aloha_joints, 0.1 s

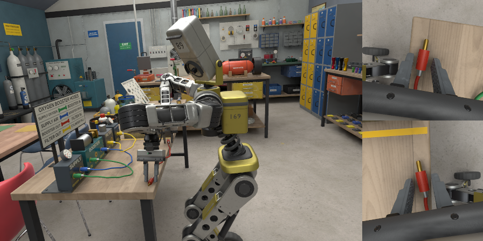R joints 107 43 -128 140 -104 86 -2, 277 -232 15, 6 -37 -93, -99 -16 0, 30. L joints 103 40 -122 135 -101 89 -3, 296 215 15, 4 37 -93, 99 -12 0, 30. Torso joints 331. Base. Camera 74 1134 520, 8 -96 -27, -100 -7 -7
[1.791, 0.701, -2.125, 2.349, -1.761, 1.545, -0.049, 0.27, 1.864, 0.744, -2.229, 2.445, -1.808, 1.500, -0.043, 0.27, 0.331, 0.000, 0.000, 0.000]

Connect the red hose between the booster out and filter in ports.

[1.790, 0.701, -2.124, 2.347, -1.758, 1.546, -0.043, 0.00, 1.864, 0.744, -2.229, 2.445, -1.807, 1.500, -0.043, 0.00, 0.331, 0.000, 0.000, 0.000]
